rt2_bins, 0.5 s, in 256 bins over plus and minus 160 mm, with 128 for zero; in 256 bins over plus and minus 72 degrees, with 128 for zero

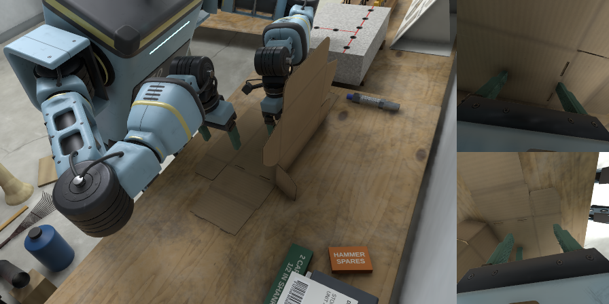R 347 -114 94, 7 15 -99, -100 7 -6, 81. L 443 59 16, 14 -2 -99, 11 99 0, 100. Base. Camera 726 -613 658, -42 58 -70, 87 47 -14

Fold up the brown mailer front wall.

0 100 179 78 121 128 128 61 128 128 128 128 128 128 23 128 128 128
